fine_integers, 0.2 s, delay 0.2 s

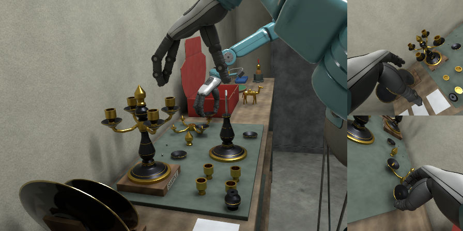R 529 -264 68, 0 0 -100, 65 76 0, 44, tips 15 15 124, 21 75 125, 4 74 125. L 418 298 312, 0 0 -100, -100 0 0, 96, tips 15 12 123, 21 -106 124, 4 -106 125. Camera 268 810 408, 34 -89 -30, -94 -33 -8
52889,-26384,6779,10915,29436,70,4445,1519,1507,12436,2096,7504,12546,390,7398,12514,41756,29792,31207,-22209,22214,-3,9600,1522,1202,12309,2117,-10567,12424,412,-10621,12529

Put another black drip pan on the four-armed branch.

52908,-26377,6575,10920,29430,70,2955,1592,2197,12361,2046,7035,12518,400,7261,12443,41770,29767,31206,-22209,22215,-3,9600,1522,1202,12309,2117,-10567,12424,412,-10621,12529
